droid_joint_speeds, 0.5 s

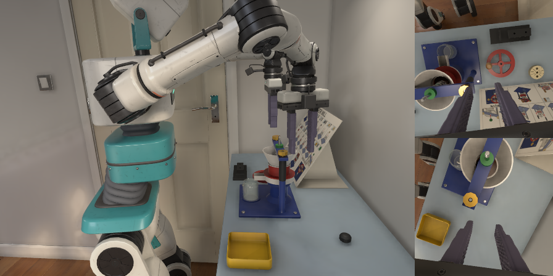R joints 116 22 -117 86 -64 78 143, 503 -114 238, 0 -1 -100, 100 3 0, 44. L joints 109 30 -103 87 107 -88 -135, 502 147 258, 0 0 -100, 17 98 0, 44. Torso joints 367. Base. Camera 186 -839 495, 6 96 -27, 99 -8 -6

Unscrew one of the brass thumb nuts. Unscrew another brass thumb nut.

[0.03, -0.16, 0.00, 0.18, 0.02, -0.13, 0.24, 0.66, -0.16, -0.21, 0.05, -0.07, -0.11, 0.06, -0.65, 0.66, 0.001, 0.000, 0.000, 0.000]
